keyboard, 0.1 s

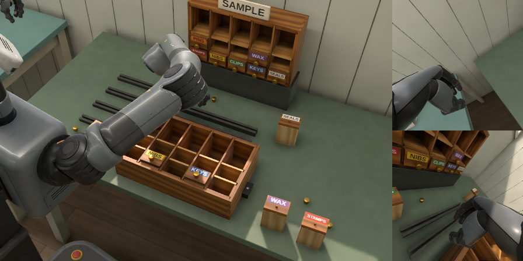R -12 1029 1093, 2 100 0, 100 -2 3, 30, tips 17 23 123, 26 70 124, 6 69 124, -13 40 67. L -661 898 1405, 0 100 0, -34 0 -94, 20, tips 17 -29 124, 25 -65 125, 6 -65 124, -13 -40 66. Base. Camera 1164, 0 73 68, 100 0 0

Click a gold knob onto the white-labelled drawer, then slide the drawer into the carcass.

R> d11 f11 w19 q2
